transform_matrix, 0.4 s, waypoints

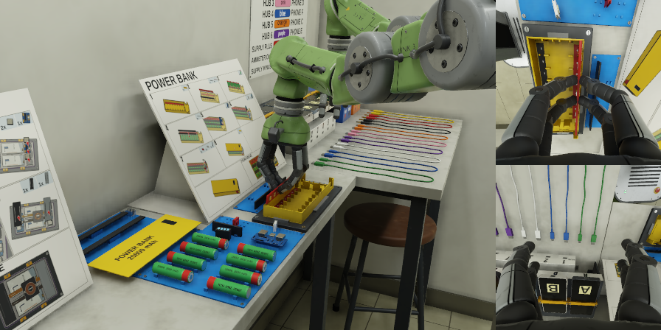R 327 -514 144, 0 0 -100, 0 100 0, 126, tips 18 -74 147, 18 74 147, -18 74 147, -18 -75 146. L 370 -151 50, 5 1 -100, 99 -9 5, 0, tips 18 7 146, 18 -8 146, -18 -8 146, -18 7 146. Base. Camera 127 829 420, 29 -90 -31, -95 -32 3
right matrix: -1.000 0.005 0.000 0.327 0.005 1.000 -0.003 -0.514 0.000 -0.003 -1.000 0.144; gripper: 0.126; thumb: 0.018 -0.074 0.147; index: 0.018 0.074 0.147; middle: -0.018 0.074 0.147; ring: -0.018 -0.075 0.146
left matrix: 0.092 0.995 0.050 0.370 0.996 -0.092 0.013 -0.151 0.017 0.049 -0.999 0.050; gripper: 0.000; thumb: 0.018 0.007 0.146; index: 0.018 -0.008 0.146; middle: -0.018 -0.008 0.146; ring: -0.018 0.007 0.146
base: 0.000 0.000 0.000

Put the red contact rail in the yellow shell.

right ring: -0.018 -0.074 0.146
left matrix: 0.092 0.995 0.048 0.372 0.996 -0.093 0.013 -0.150 0.017 0.047 -0.999 0.041; thumb: 0.018 -0.001 0.142; index: 0.018 0.009 0.139; middle: -0.018 0.007 0.139; ring: -0.018 -0.008 0.138
